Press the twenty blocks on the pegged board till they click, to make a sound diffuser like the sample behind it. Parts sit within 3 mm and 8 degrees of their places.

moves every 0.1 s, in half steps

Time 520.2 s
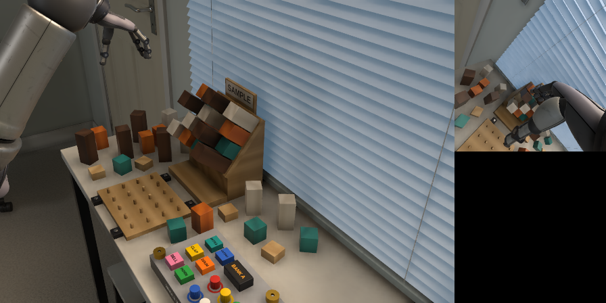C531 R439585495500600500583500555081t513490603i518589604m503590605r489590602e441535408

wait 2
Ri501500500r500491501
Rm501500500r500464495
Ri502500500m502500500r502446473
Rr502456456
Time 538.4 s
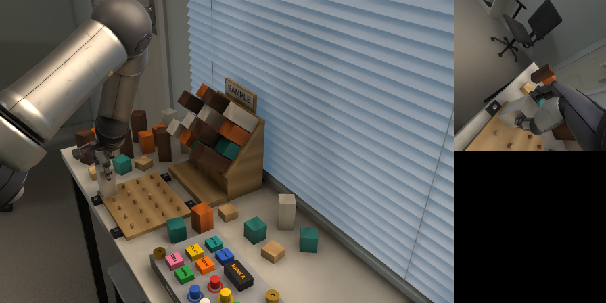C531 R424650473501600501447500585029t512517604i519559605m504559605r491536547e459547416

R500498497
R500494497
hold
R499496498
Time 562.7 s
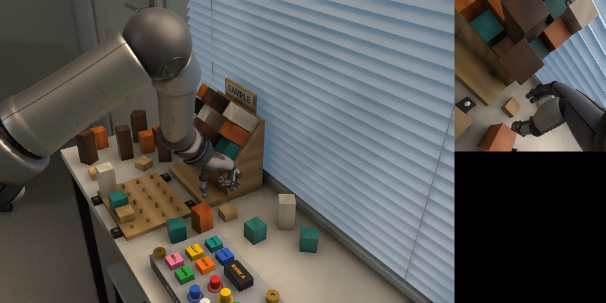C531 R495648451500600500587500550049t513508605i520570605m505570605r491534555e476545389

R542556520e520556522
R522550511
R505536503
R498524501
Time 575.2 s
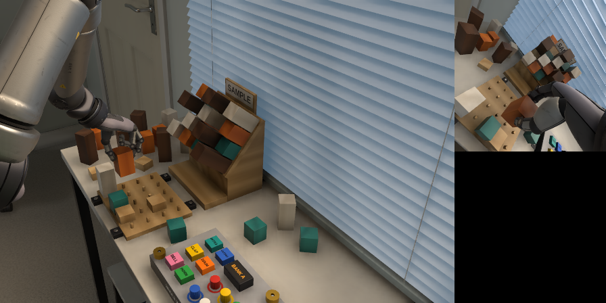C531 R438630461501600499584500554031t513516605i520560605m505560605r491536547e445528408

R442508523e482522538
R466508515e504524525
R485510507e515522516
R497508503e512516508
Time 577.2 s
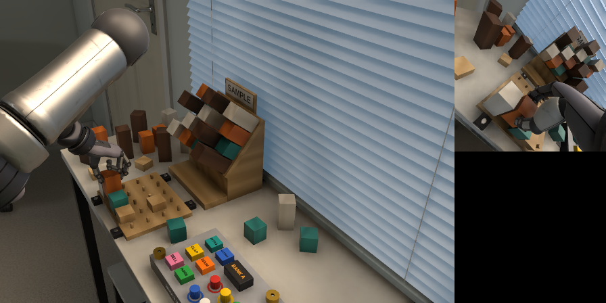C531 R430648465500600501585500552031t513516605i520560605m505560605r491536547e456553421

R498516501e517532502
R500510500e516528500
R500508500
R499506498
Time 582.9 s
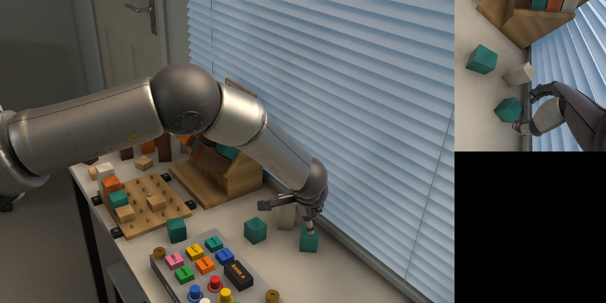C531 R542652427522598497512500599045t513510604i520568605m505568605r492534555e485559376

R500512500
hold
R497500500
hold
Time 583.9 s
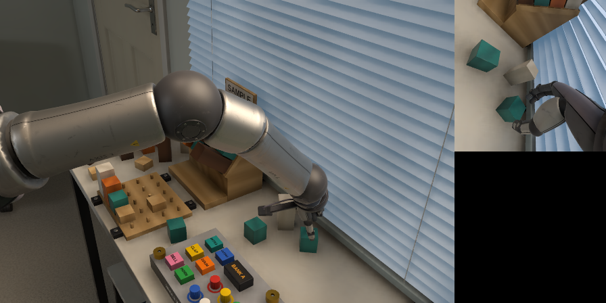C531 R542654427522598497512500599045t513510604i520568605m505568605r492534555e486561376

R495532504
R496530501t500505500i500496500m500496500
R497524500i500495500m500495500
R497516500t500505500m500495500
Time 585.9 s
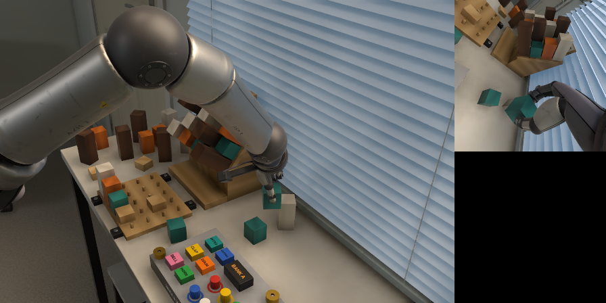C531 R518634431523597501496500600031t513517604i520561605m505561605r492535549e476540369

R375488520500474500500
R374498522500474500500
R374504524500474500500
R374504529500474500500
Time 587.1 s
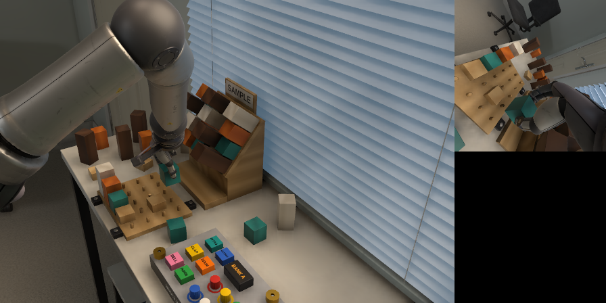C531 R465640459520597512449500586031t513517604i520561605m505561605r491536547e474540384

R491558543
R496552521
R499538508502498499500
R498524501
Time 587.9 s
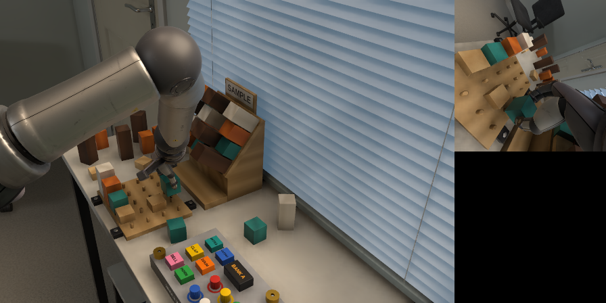C531 R464650463520597513447499585031t513517604i520561605m505561605r491536547e479551391

hold
hold
hold
R498508501498500501500
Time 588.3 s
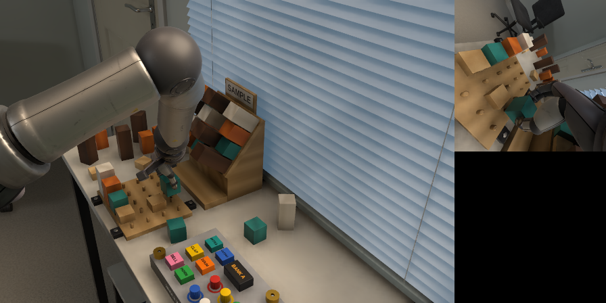C531 R464650463520597513447499585031t512517604i520560605m506561605r491537547e479552391

R500518503498500504500
R500520503
R500516503
R497512500
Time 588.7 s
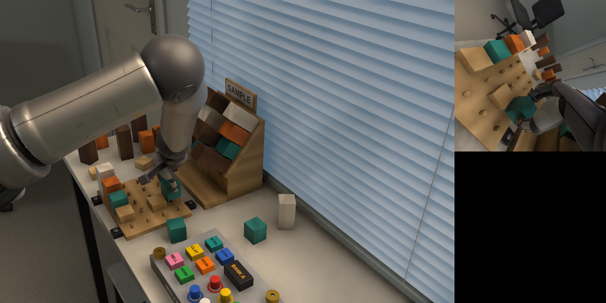C531 R464653464518598512447499585031t512517604i520560605m506561605r491537547e479554392

R497510500
R497508500
R498506501
R500506500
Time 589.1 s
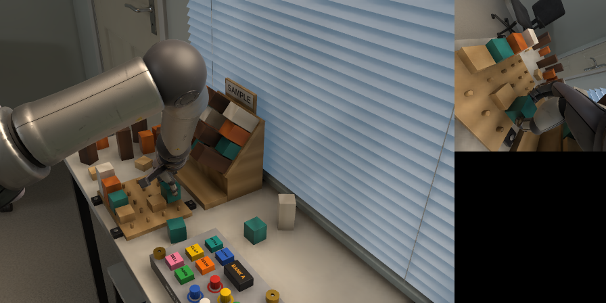C531 R464655464518598512447499585031t512517604i520560605m506561605r491537547e480556392

R500506500
hold
Rt502516497i499493499
hold
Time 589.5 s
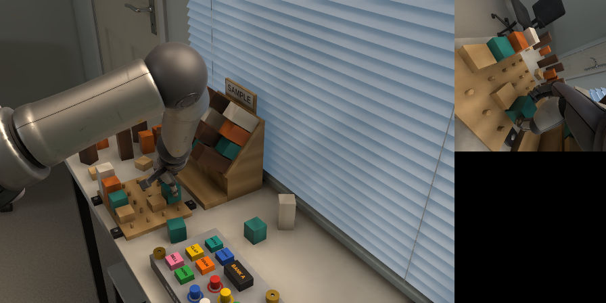C531 R464656464518598512447499585031t512517604i520561605m506561605r491537547e480557392

hold
R497506500t503525493i499488497m499488497
R498510501t504534487i498483495m499483494
R498516501t504534486i498482495
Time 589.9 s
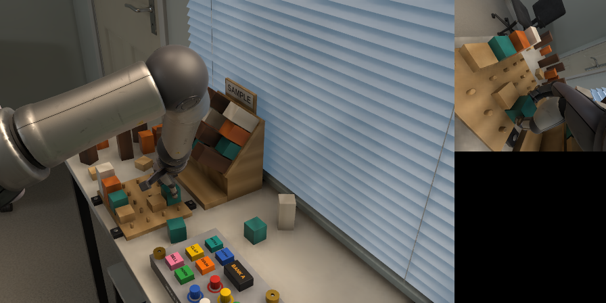C531 R464657464518598512447499585030t513518604i520561605m505561605r491537547e481558392

R498520501t504536485i498481494m499481493
R500522500
R500524500
R501522502
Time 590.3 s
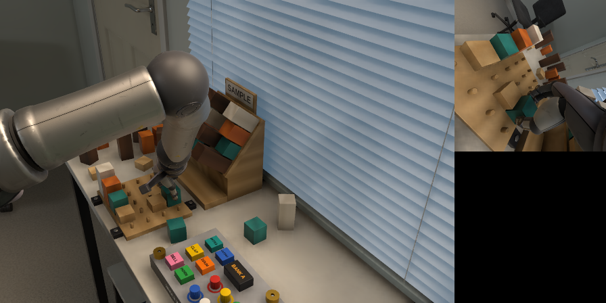C531 R464659464518597513447499585029t513518604i521560605m504560605r491537547e481560392

R501520502
R500508500
R500498500
R500494500
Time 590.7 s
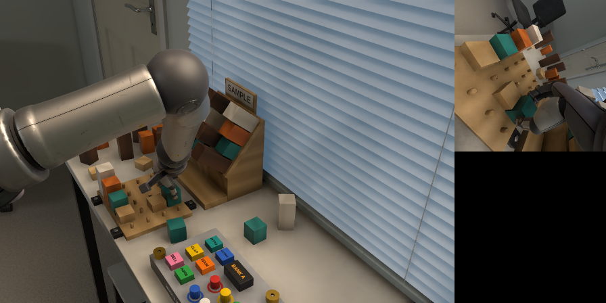C531 R464658464518598512447499585030t513518604i521560605m504560605r491537547e481560392

R499494498
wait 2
Rt502528491i498486497m500486495
R499498498t500510498i499495499m500495498
Rt500499500i500501500m500501500
R498496501t500498500i500502500m500502500
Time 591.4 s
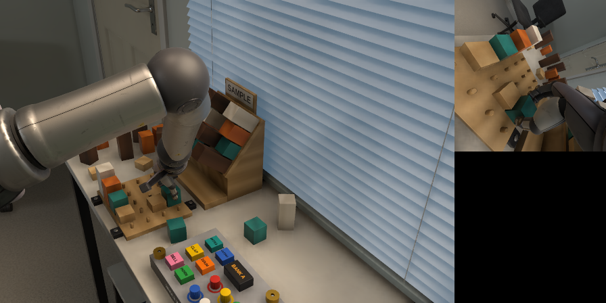C531 R464658464518598512447499585032t513517604i520561605m505561606r491537547e481559392

R498482501t500497500i500503500m500503500
R499464498t500496500i500503500m500503500
R500440487498500501500t500493500i500506500m500505500r500498503
R503428469t500496500i500504500r500498505
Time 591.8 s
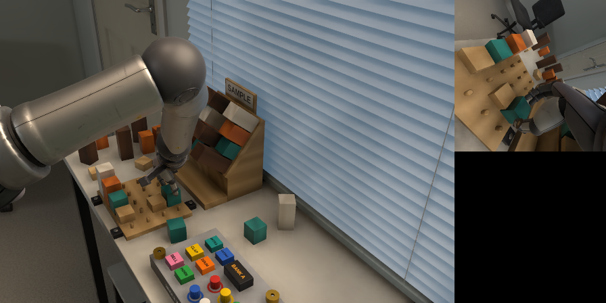C531 R465653463518598512447499585041t513512605i521566605m505565606r492536548e479554391

R508436437495498504500t500496500i499504500m500505500r500498506
R517456409495498507500r500499505
R540474399493498511500
R562484404493498511500i500501500r500500502e495474433
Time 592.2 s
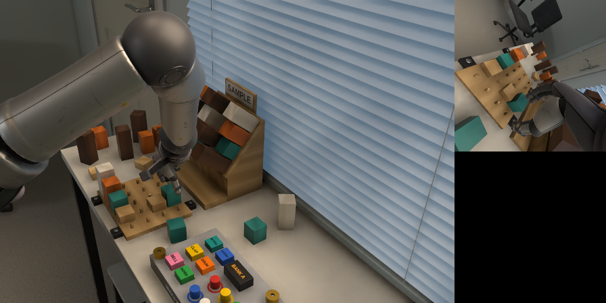C531 R467644451515598510446500584048t513509605i520569605m505570606r492534554e478544379

R585488424492498512500
R603490446493498511500
R615490464492498509500
R621494478492498509500
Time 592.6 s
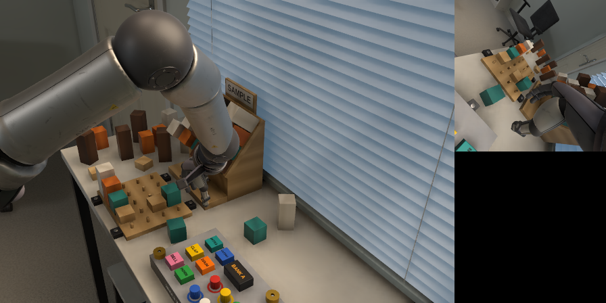C531 R483642438508599507445499583049t513508605i520570605m505570606r492534555e478542373

R623500484492498509500
R618510487493498508500
R602528490495498507500
R581542492495498504500
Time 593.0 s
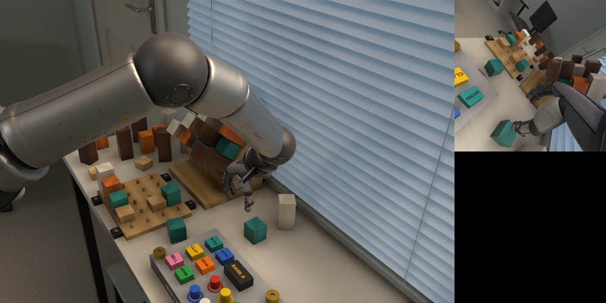C531 R507643435501600502444499583049t513508605i520570605m505570606r492534555e482551378

R550548496497498503500
R527546499
R510534500
R503522500
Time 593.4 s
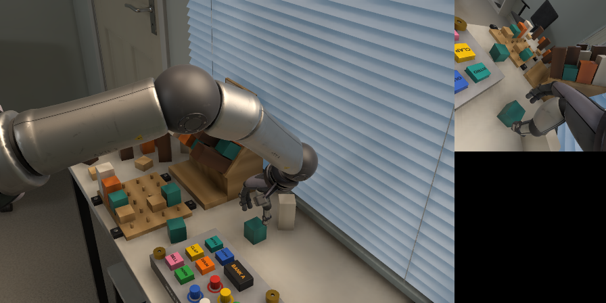C531 R514652434500600500443500582049t513508605i520570605m505570606r492534555e485562381

R498510501
R498504501
hold
hold
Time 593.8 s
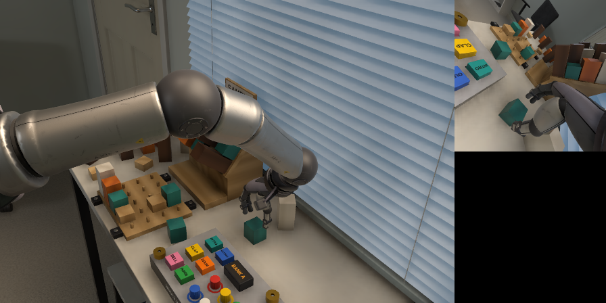C531 R514653434500600500443500582049t513508605i520570605m505570606r492534555e485563382

hold
hold
hold
R496498501
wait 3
R497510503
R497524503
R495534504
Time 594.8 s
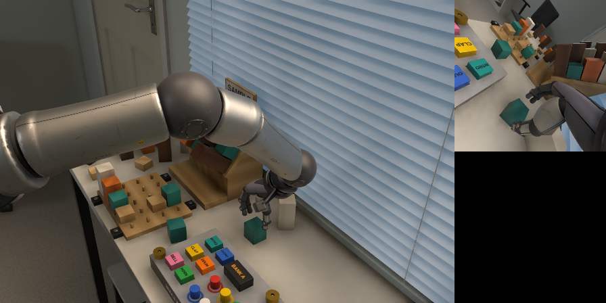C531 R514655434500600500443500582049t513508605i520570605m505570606r492534555e485564382

R497532503t500504500i500496500m500495500
R497524503t500505500i500495500
R498516501t500505500i500495500m500494500
Rt500505500i500495500m500494500
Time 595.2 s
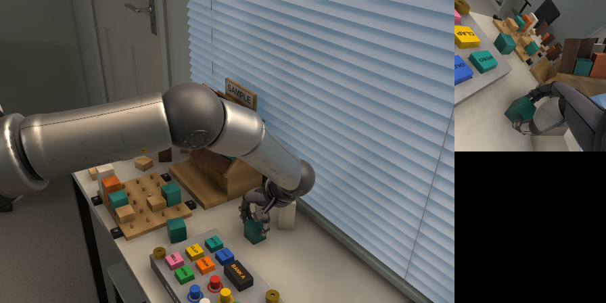C531 R514660435500600500443500582040t513512605i520565605m505565606r492534555e486568383

Rt500504500i500495500m501494500
Rt500504500i500495500m501494500
Rt500501500i500495500m500499499
Rt500499500i500495500
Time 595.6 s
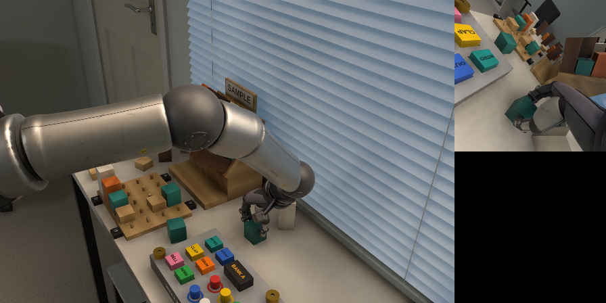C531 R514661435500600500443500582034t513514605i520560606m506560606r492534555e486568383

R497496500t500506499i500498499m500496498
R497482500t501513498i499496499m500493499r500500498
R496462501t501519496i499494498m500491498
R490436503r500500498e488444497
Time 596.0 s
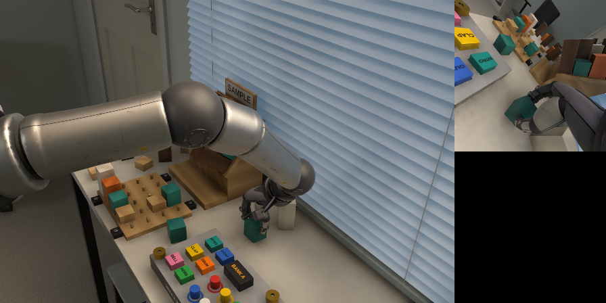C531 R514658435500600500443500582031t513515604i520560605m505559605r492534554e486566382

R480416503i499492498m499491497r500500498e483428495
R462406507r500500498e474414487
R442406511r500500498e468410479
R417424515498502501500
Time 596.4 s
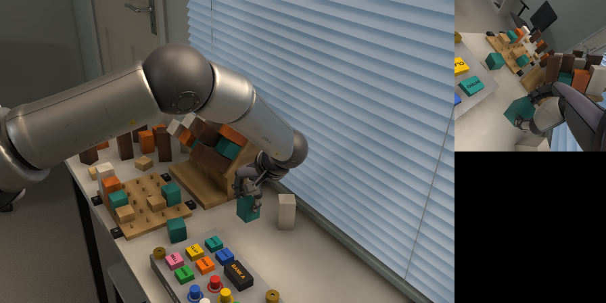C531 R508643436500600500443500582031t513516604i520560605m505559605r492534551e482552380

R397444519r500500498
R385472520500502500500
R381492521500502500500
R378508521500504500500r500501498
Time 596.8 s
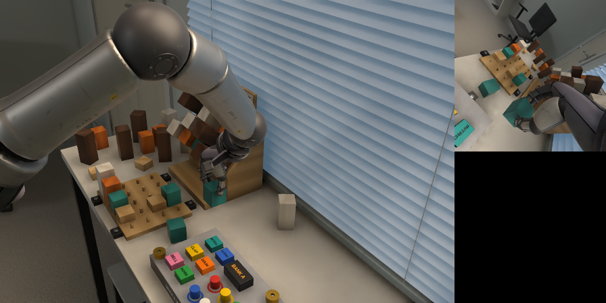C531 R489636439500600500444500583031t513516604i519560605m505559605r492534550e476540378

R379518522
R379524522
R384528521501502502500
R394532518m500490497r500501499
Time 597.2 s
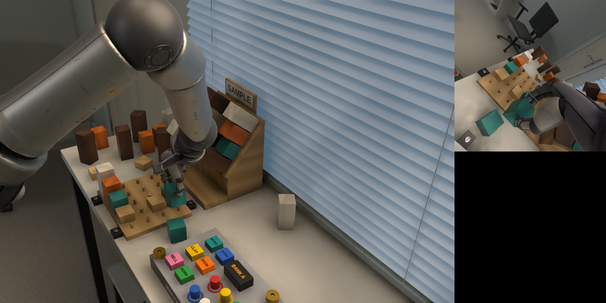C531 R467640443501600500446500584031t513516604i519560605m505559605r492535548e474539379

R410534516
R435534511502502499500
R455534508
R475528504
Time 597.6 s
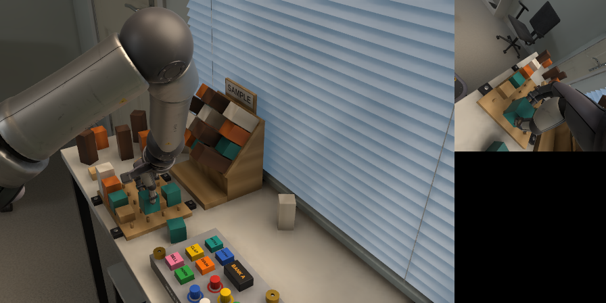C531 R454647445501600501447500585031t513516604i519559605m505559605r492536547e477544382

R490520503
R498512501
hold
hold
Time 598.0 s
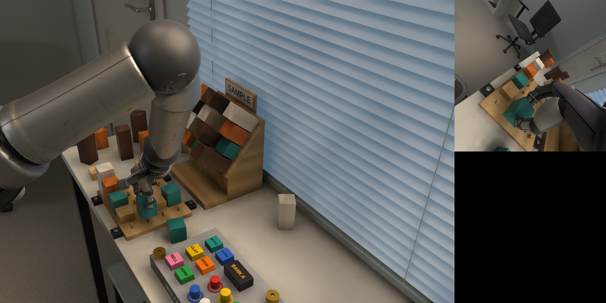C531 R453650445501600501447499585031t513516604i519559605m505559605r492536547e479547383

hold
R496504501503498497500
R496508501506496495500
R496510501
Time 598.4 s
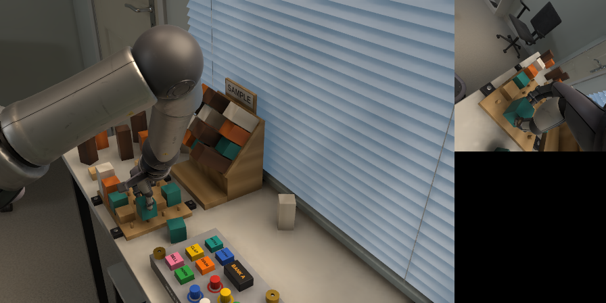C531 R453651445502600503446498584031t513516604i519559605m505559605r492536547e480549382

R498508501
R498506501
R498506501
R498506501
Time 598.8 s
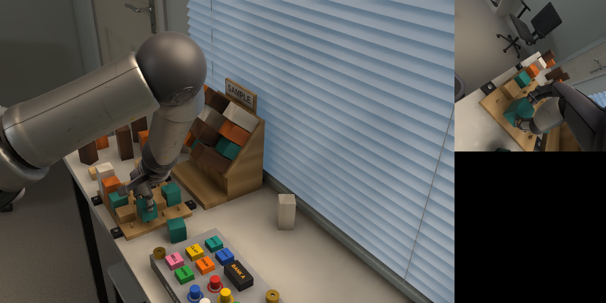C531 R453652445503600504445498584031t513516604i519559605m505559605r492536547e481551382

R498508501
R498508501
R498508501
hold
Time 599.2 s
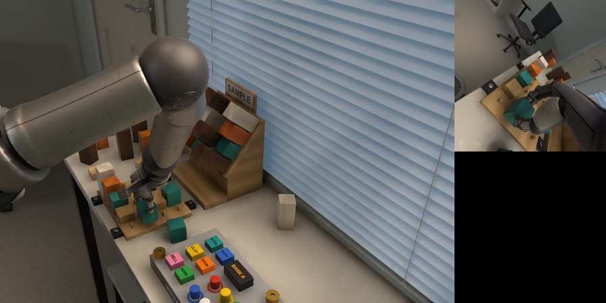C531 R453654445503600504445498584031t513516604i519559605m505559605r492536547e481552382

hold
hold
R497506500
R497510500t500512498i500495499m500492497
Rt500504500i500498500m500497500
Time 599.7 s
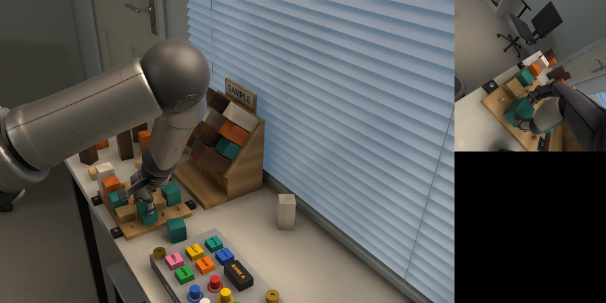C531 R453655445503600504445498584031t513516604i520559605m505559605r492536547e482553382

R498504501t500499500i500501500m500501500
Rt500498500i500502500m500502500
Rt500497500i500504500m500504500
Rt500496500i500505500m500504500
